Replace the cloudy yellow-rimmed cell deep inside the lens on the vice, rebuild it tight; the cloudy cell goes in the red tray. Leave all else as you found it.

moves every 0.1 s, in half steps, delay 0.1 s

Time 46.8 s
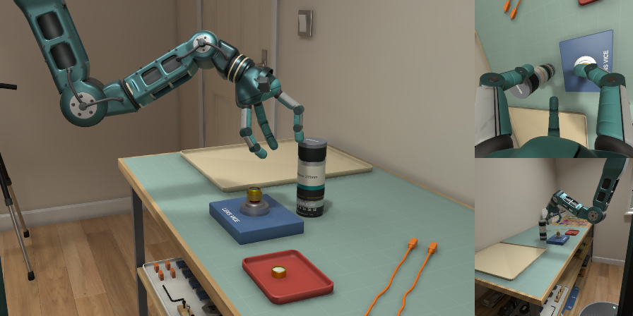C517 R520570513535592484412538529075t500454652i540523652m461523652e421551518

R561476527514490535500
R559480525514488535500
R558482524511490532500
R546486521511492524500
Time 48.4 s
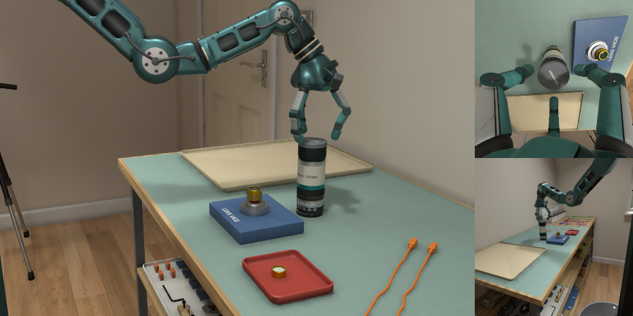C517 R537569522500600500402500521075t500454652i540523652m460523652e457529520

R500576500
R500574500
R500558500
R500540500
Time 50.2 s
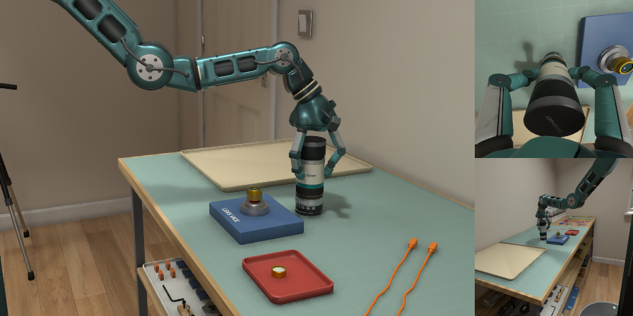C517 R537587522499600500402499521052t500466652i530517652m471517651e454532519

R484408492500506500500
R465412484500514500500
R442434473500522500500
R421458465498530501500
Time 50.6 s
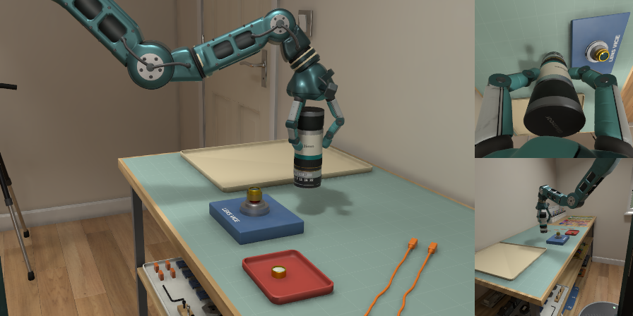C517 R534570520500600500403500526052t500466652i530517651m471517651e454532519

R413472461498532501500
R413480461500532500500
R418490462501532502500
R427500467500528503500
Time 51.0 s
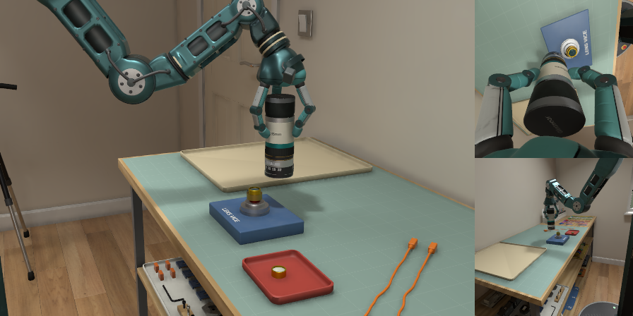C517 R517563512501600500411501546052t500466652i530517651m471517651e444540517

R453514478498518501500
R478522491498508501500
R493516498
hold
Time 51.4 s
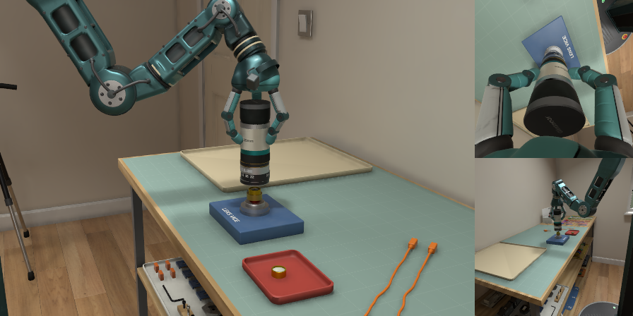C517 R506566507500600500419500558052t500466652i530517651m471517651e436544516

hold
R500494500
hold
hold
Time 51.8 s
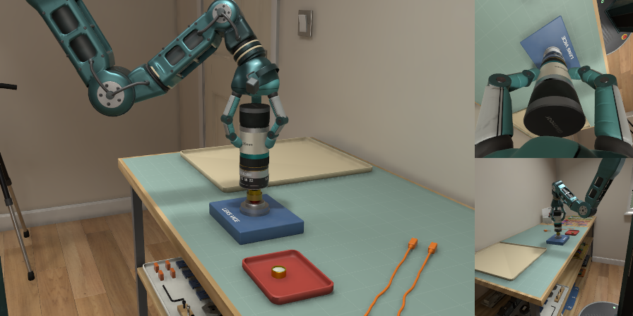C517 R506567507500600500419500558052t500466652i530517651m471517651e436545516

hold
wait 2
R497506500
R496518501
R496526501
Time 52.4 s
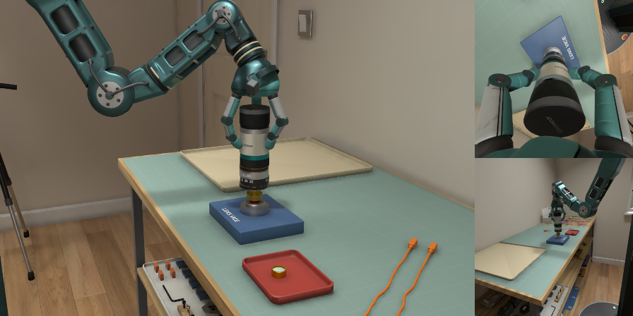C517 R506569507499600500419500558052t500466652i530517651m471517651e436545516

R498526501
R500524500
R500518500
R497512500
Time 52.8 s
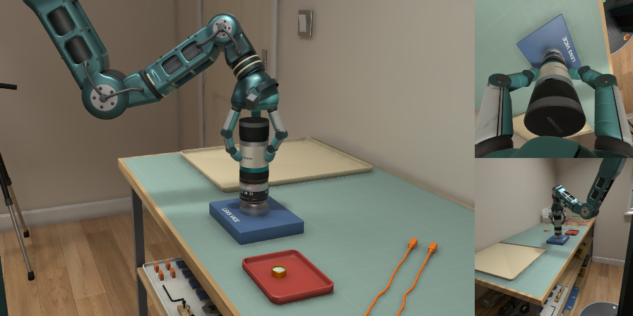C517 R506575507500600500419500558052t500466651i530517651m471517651e433546516

R497510500500504500500
R497504500500516500500
R497500500500534500500
R494496502501562502500
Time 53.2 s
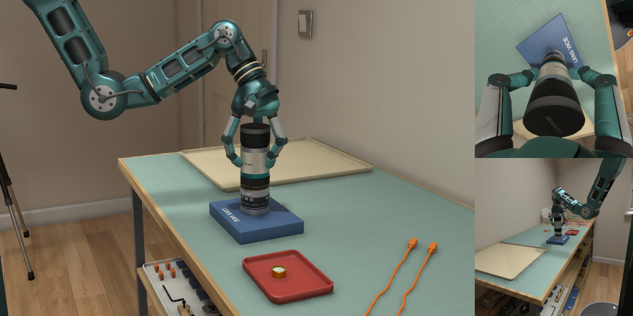C517 R507577507500600500424500565051t500466651i529517651m471517651e432547516

R494496502501586502500
R494496502498598501500
R494496502498592501500
R494492502498560501500
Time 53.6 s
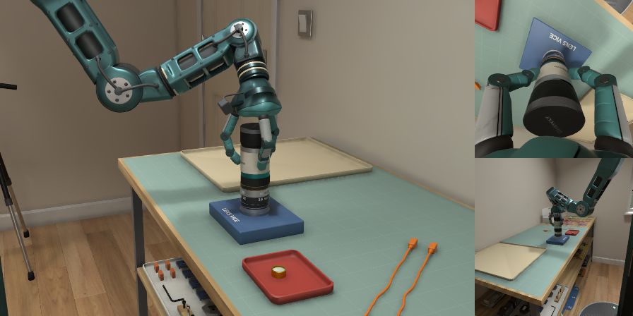C517 R507577507500600500475500597051t500466651i529517651m471517651e439543518

R494488502
R494486502
R494484502
hold
hold
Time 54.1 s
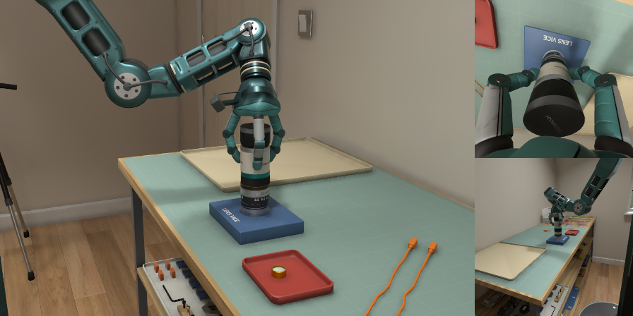C517 R507577507500600500492500600051t500466652i529517652m471517651e443541519

R494486502t500516495i480489492m520489492
R494482502502496499500t500501500i499500500m501500500
R494476502504490499500t500499500i501500500m499500500
R494472502506484498500t500499500i501501500m499500500
R496472501510476497500t500499499i502501499m499500499
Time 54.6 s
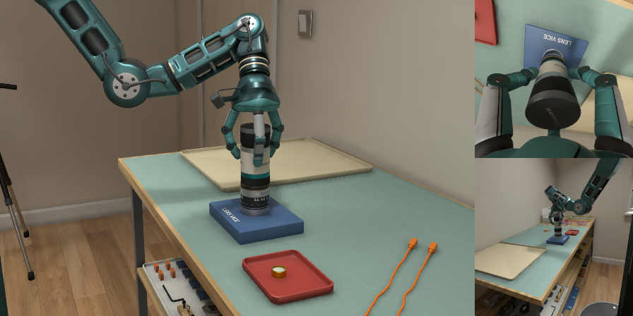C517 R506574507501600502487498599056t500463652i530517652m469518652e442541518

R499472498512468496500t500499499i503502500m499501499
R500470497514466495500t500493500i508505501m492504500
R499468498515466494500t500485500i512507501m487507501
R498468497514466492500t500482501i515509501m484509501
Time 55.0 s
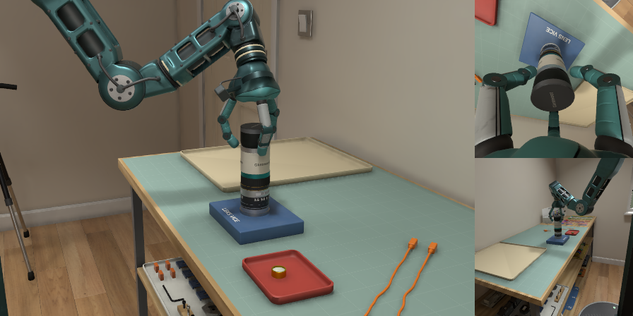C517 R506568507503599512465490593068t500457652i536521652m464521652e441542516

R498470494514468492500t500483500i516509500m484509500
R496474481516468491500t500484500i516509500m484509500
R493478465516468488500t500483500i516509500m484509500
R489484448515470486500t500482500i516509500m485509500
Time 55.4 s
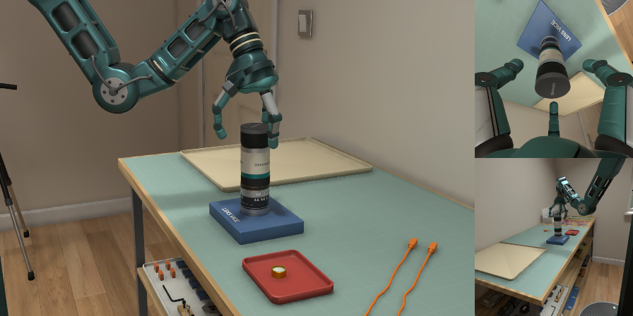C517 R505562505505597523442484580113t500434653i555532653m444532653e440542511

R485490441513472488500t500485500i515509499m486508499
R487510452511480492500
R491530469506488495500t500496500m495503500
R495538484t500499500
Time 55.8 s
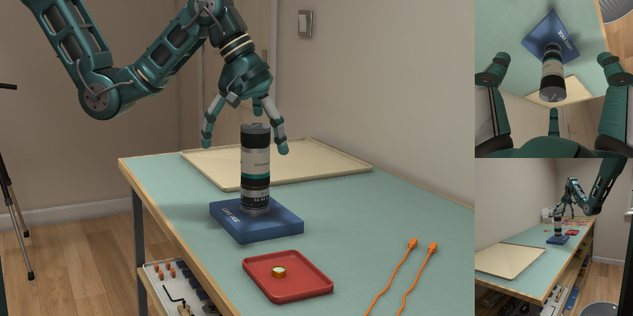C517 R503562494507594533428482567148t500416653i573542652m428542652e436544503

R498534491
R510520493
R518512487m504497502
R522508476m507496503
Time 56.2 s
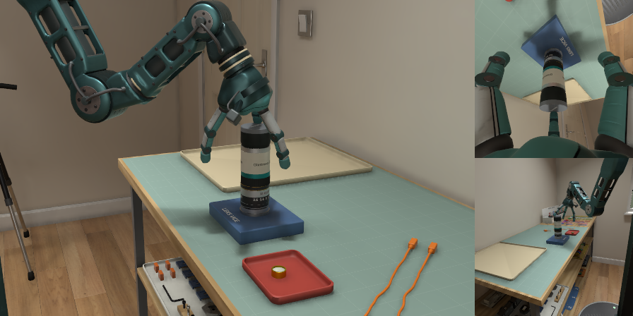C517 R503567492508593535427482565148t500416653i573542652m421546650e433545502

R519506463m510494504
R502506456m512493505
R479504458m514492506
R461504475m515491507
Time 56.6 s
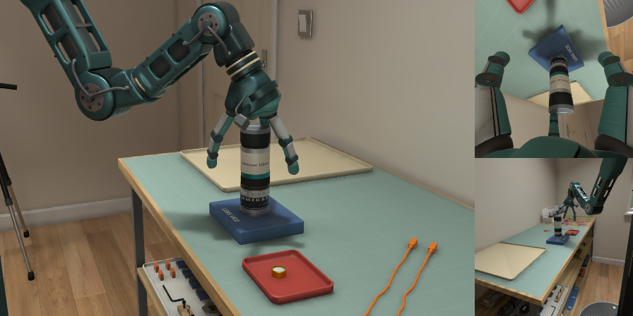C517 R506567485508593535427482566148t500416653i573542652m419547648e436543499

R452504493m516491507
R456506515m517490507
R467508533m517490507
R485508544m517490507
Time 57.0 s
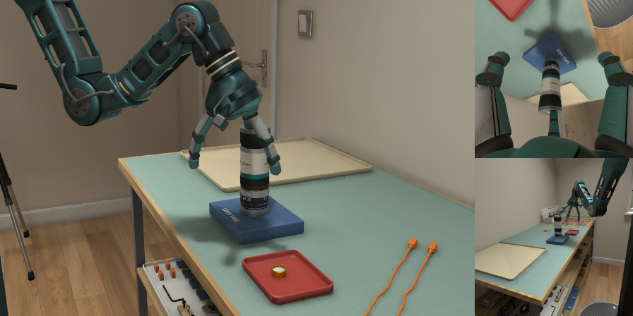C517 R497567484509593535427482566148t500416653i573542652m423544650e430546499

R504510545m517490507
R524512535m516491506
R538512524m516491506
R544512502
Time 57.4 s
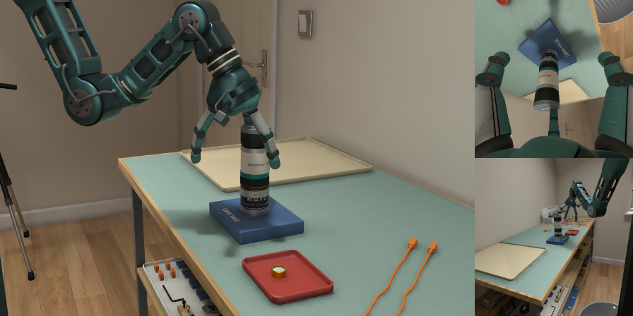C517 R499566491509593536427482566148t500416653i573542652m426543652e430546502

R543512480
R525512463
R506512455
R483510458m518490506
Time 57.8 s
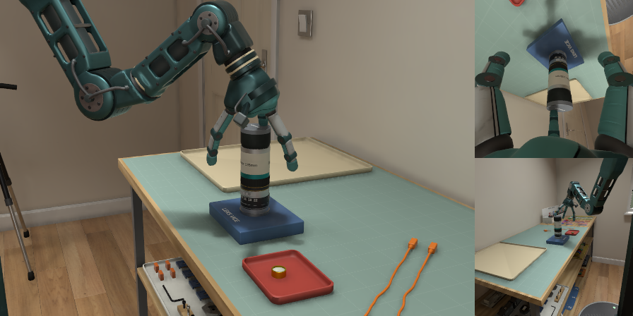C517 R506566487509593536426482565148t500416653i573542652m424544652e435543499

R466510468m519489506
R456510491m520489506
R453510511
R465512529m520489506
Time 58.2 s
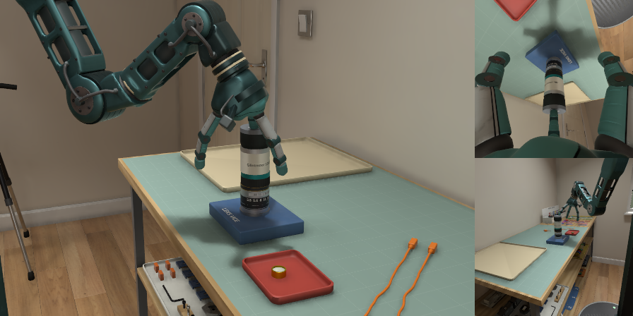C517 R500566483509593536427482566148t500416653i573542652m426543652e432545498

R480512540
R501512544
R520514540
R537516525
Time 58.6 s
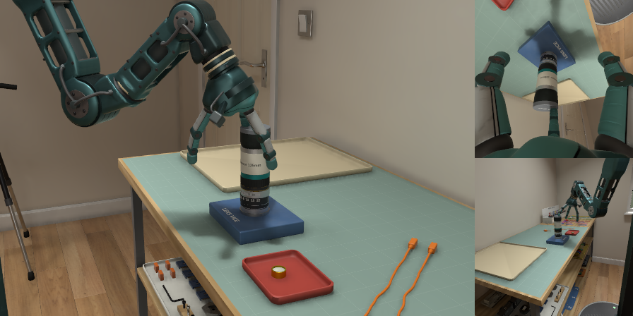C517 R497566490510593536427482566148t500416653i573542652m430541653e429547501

R544516509m515492505
R541514491
R531514481m515492506
R518514484m515491506
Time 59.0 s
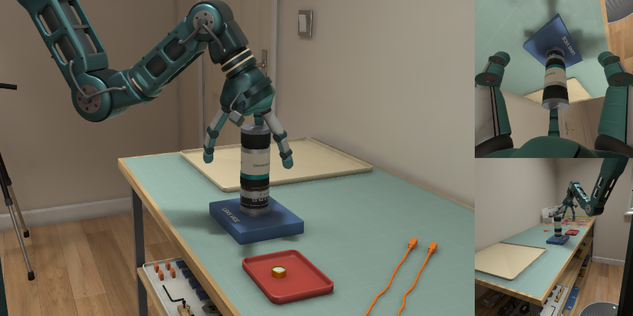C517 R505566491509593536426481565148t500416653i573542652m428542652e434544501

hold
hold
hold
R503512490
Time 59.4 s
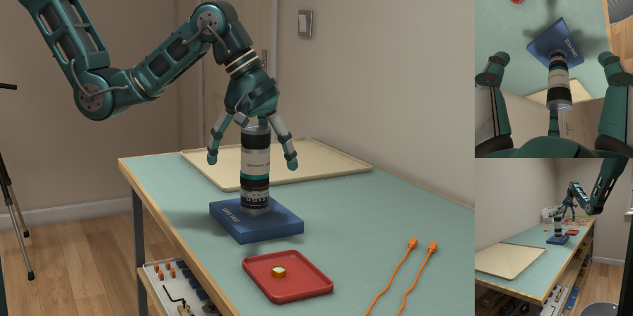C517 R506566489509593536426482565148t500416653i573542652m426543652e435544500

R503512478
R496512468m518489506
R483512465m519489506
R468512471
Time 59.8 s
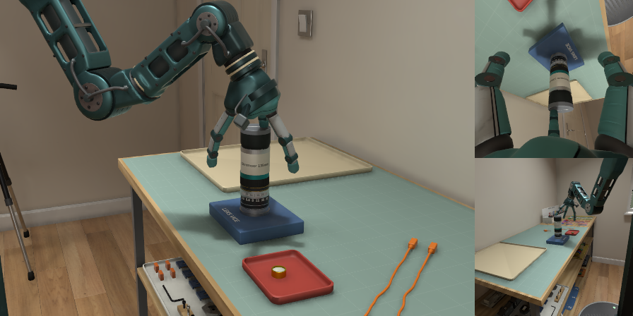C517 R506566485509593536426482565148t500416653i573542652m425543652e436543498

R456512485m520488506
R456510505m521488506
R461512522
R475512534m520488505
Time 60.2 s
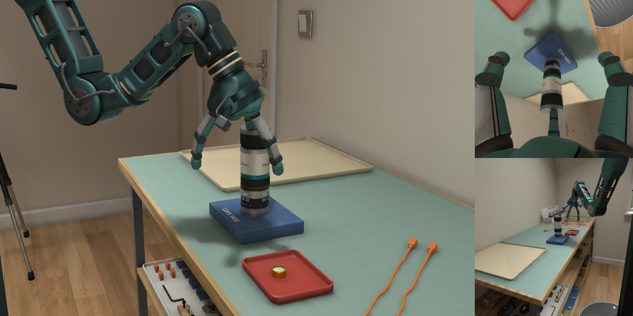C517 R498566483510593536427482566148t500416653i573542652m427542652e431545498

R490514543
R509514541
R524516535m516491505
R537516519m514492505
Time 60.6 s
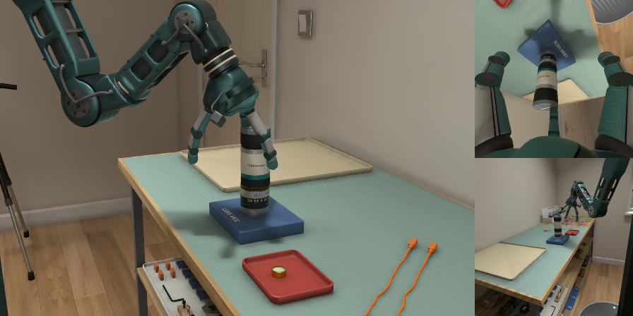C517 R498566490510593537427482566148t500416653i573542652m432540653e429547501

R545518503m513493505
R541516484m513492505
R529514468
R510514460
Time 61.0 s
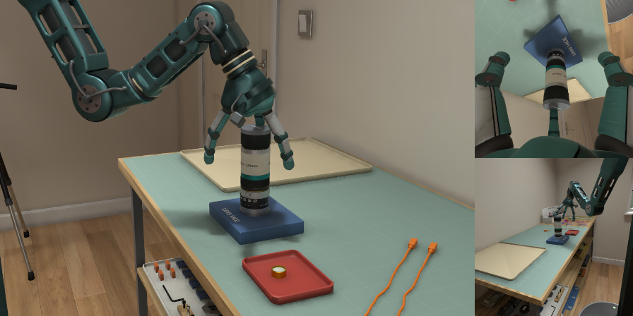C517 R505567490509593537426481565148t500416653i573542652m427542652e434544501

R493512458m517490506
R475512467
R463510478
R461510492m519489507
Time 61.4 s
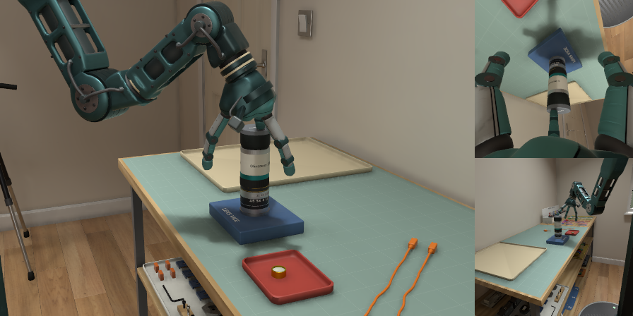C517 R503567483509593536427482565148t500416653i573542652m425544652e434544498

R467512503m520489507
R481510504
R490510503m521488507
hold
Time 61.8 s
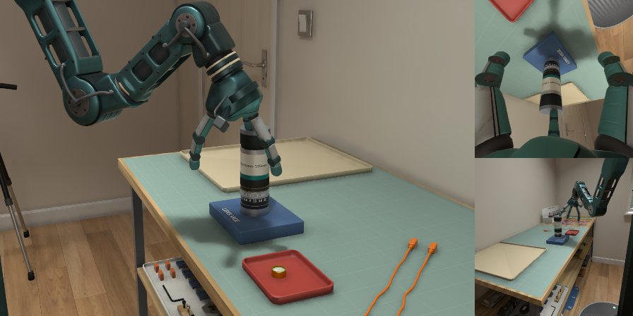C517 R498567483509593536427482566148t500416653i573542652m425543652e430546498

R494512499m521488506
R494508499t500503500i497498500m515492504
R495490504492496503500t500509500i492495500m512493501
R500472510490494503500t500512500i489494500m513493501
R510466530483486500500t500510500i490494500m511494500
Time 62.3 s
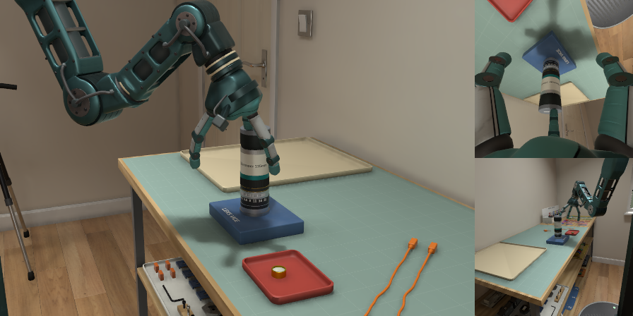C517 R498566483508593535427482566145t500420653i569540652m429541652e431545498

R517470552476476498500t500507500i490494500m509495500
R521476564472472499500t500505500i489494500m509495500
R522478566473470501500t500505500i490494500m510494500
R521480564474470502500t500506500i490494500m510494500
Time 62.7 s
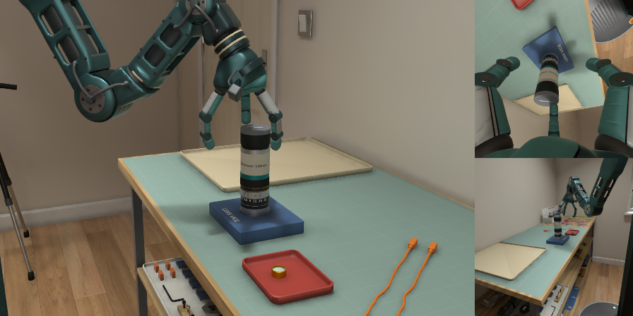C517 R501560492505598521418492556115t500432653i555532652m444533653e435544504

R520488560477472503500t500508500i489494500m510494500
R517514552480472503500t500509500i489494500m510494500
R514546542484474502500t500509500i496497500m510494500
R507574525491482502500t500509500i496498500m504498500
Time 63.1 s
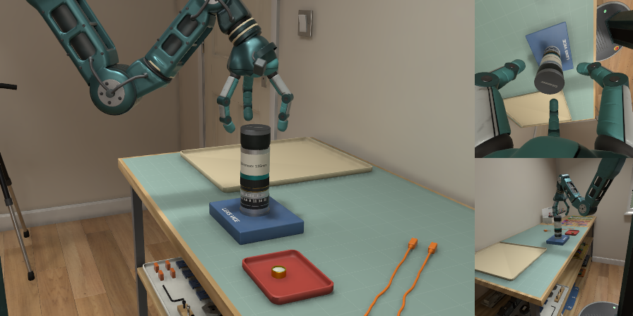C517 R505558504500600504408499538090t500441653i542525652m456525653e438543512

R502584509497490500500t500508500i497498500m504498500
R499574498502494499500t500509500
R499554498502496499500t500503499i494497499m507496499
R499530498t500513497i482489495m518489495
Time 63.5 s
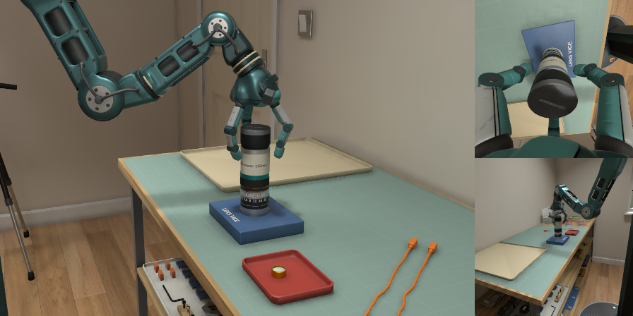C517 R506574507499600499404500529075t500452653i538522652m462522653e431547514

Rt500501500i499500500m500500499
Rt500500501i506503501m493504501
Ri509505502m491505502
Rt500503500i498499501m502499501
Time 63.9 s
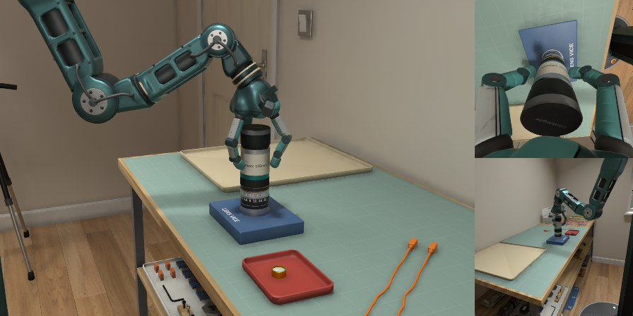C517 R506578507500600500404500528064t500457652i534519652m466519652e429548514

Rt500509500i490494500m510494500
R503500500500498500500t500512500
R503500500500500500500t500506500i498499500m502499500
Rt500505498i494496498m507496498
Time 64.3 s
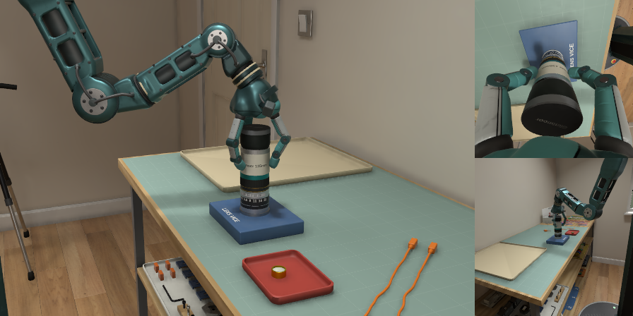C517 R506578507500600500404500527056t500462653i530517653m470518653e429548514

R498502501t500513495i483490493m518490493
R498502501500504500500t500521492i473485487m527485487
R500500500500526500500t500522492
R500500500500550500500
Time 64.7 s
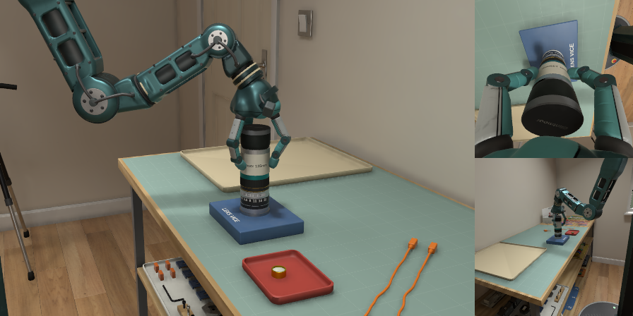C517 R506578507500600500404500529053t500463652i529517652m471517652e429548514

R500498500500564500500
R500498500500566500500
R500498500500566500500
R500498500498566501500
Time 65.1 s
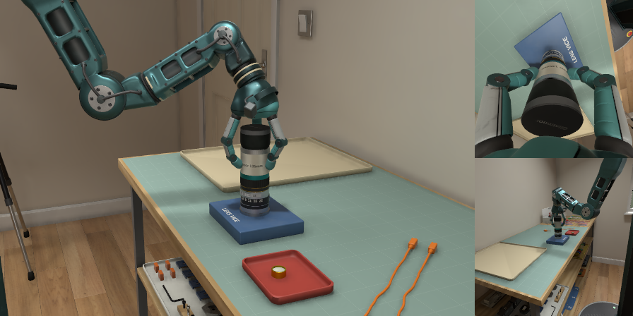C517 R506578507500600500425500566053t500463652i529517652m471517652e432546516

R500498500498566501500
R499498498500564500500
R499498498500566500500
R497498500500562500500
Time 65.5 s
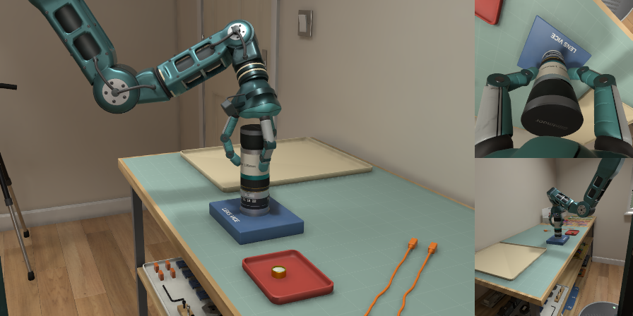C517 R506578507500600500464500593053t500464652i529516652m471517652e438543518

R497498500500538500500
R499498498500514500500
Rt500520493i477487489
hold
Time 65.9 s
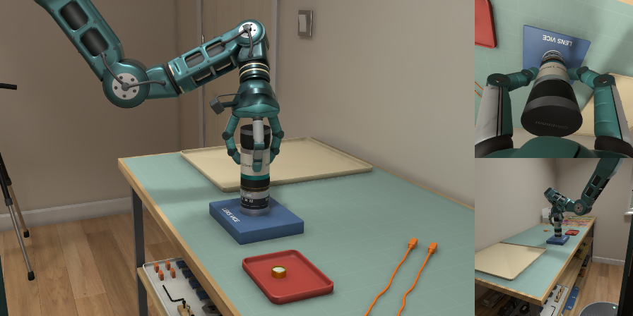C517 R506578507500600500492500600051t500464652i528516651m471517652e442541519

Rt500515495i482490492m520488491
Rt500505499i494496498m507496498
Rt500499500i501500500m499500500
Rt500499500
Rt500498500i501501500m499500500
R500490500501496502500t500498500i502501500m499501500
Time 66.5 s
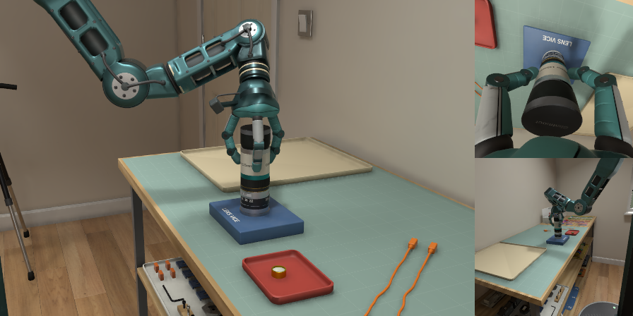C517 R506578507500600500492500600055t500463652i529517652m468518652e442541519

R500478500501488502500t500494500i506504500m495503500
R500466500500478500500t500489500i511507500m489506499
R498456501500472500500t500485501i515509501m486508500
R498450501500468500500t500483500i516509500m485509500
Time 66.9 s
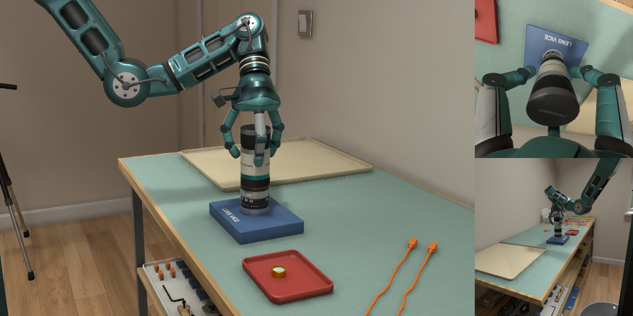C517 R506574507500600501484499599069t500456652i535520652m463521652e443541519

R500448500500466500500t500485500i514508500m487508500
R500448500500466500500t500492500
R500448500500466500500i505503500
R499450498500468500500t500499500
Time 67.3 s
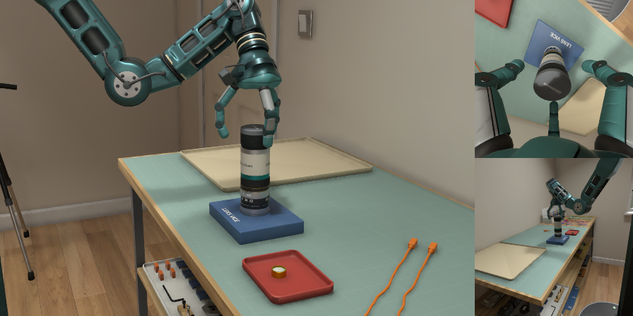C517 R506563507500600500460500592107t500438652i553530652m447531652e444540518

R500452500500470500500
R500462500500476500500
R500474500500484500500
R500488500500492500500
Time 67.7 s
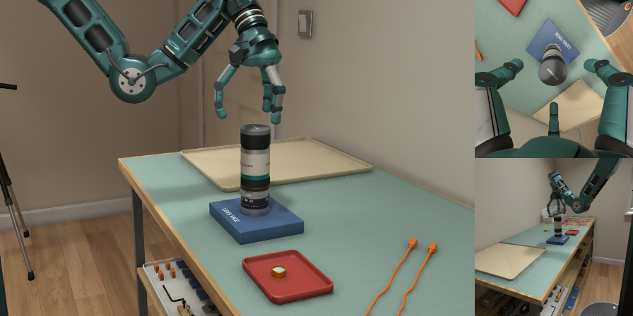C517 R506553507500600500441500581110t500437653i554531652m446531652e446538518

hold
hold
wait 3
R501502502
hold
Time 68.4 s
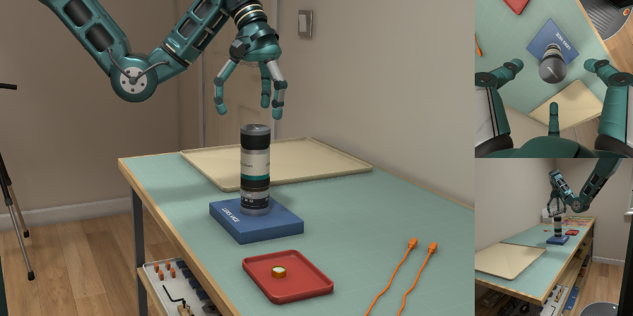C517 R506551507500600500438500579110t500437653i554531652m446531652e447538518

hold
hold
hold
hold
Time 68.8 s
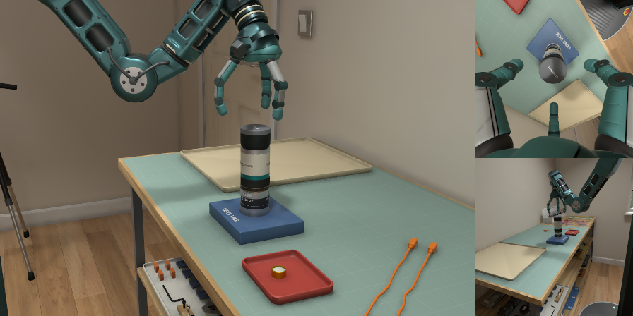C517 R506551507500600500438500579110t500437653i554531652m446531652e447538518

hold
hold
hold
hold
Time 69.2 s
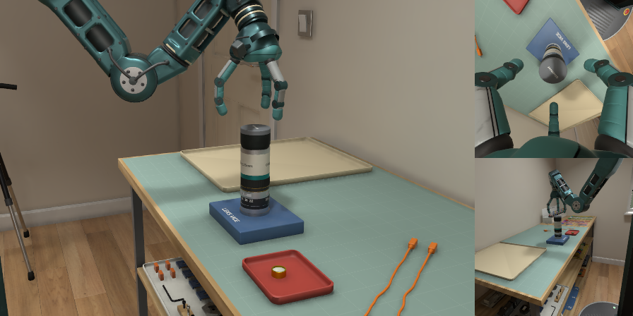C517 R506551507500600500438500579110t500437653i554531652m446531652e447538518

done
